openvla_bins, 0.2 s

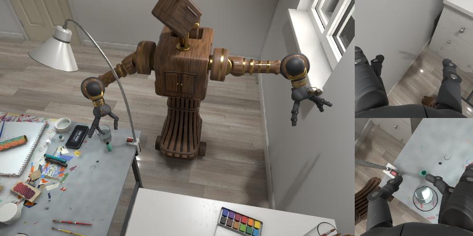R -368 62 1296, 24 90 36, -88 36 -32, 50, tips 0 -35 145, 23 103 129, 0 33 146, -23 103 129. L 583 -11 1073, 37 89 25, -90 42 -15, 126, tips 0 76 145, 23 -102 129, 0 -74 147, -23 -102 129. Camera 1179, 1 -65 -76

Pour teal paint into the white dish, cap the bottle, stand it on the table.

121 143 137 133 122 126 101 128 128 128 128 128 128 128 128 128 128 128 128 128 128 128 128 128 128 255 128 128 128 128 128 128 128 128 128 128 128 128
